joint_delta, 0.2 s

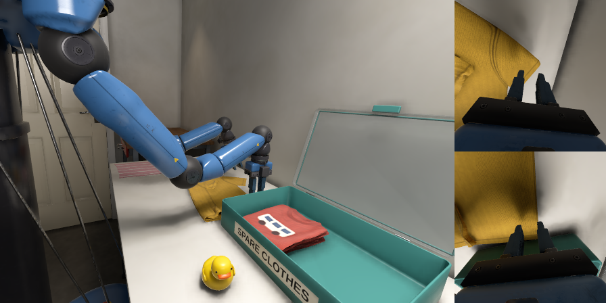R joints -7 35 79 0 -114 99, 619 -153 837, 0 0 -100, 100 -4 0, 30. L joints -10 36 79 -1 -93 -88, 700 109 860, 37 -5 -93, 92 -12 37, 27. Torso joints 579. Base. Camera 109 -752 1169, 51 83 -22, 86 -51 6

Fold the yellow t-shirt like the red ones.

R488508486500507499500 L512494511500495499500 B500500491
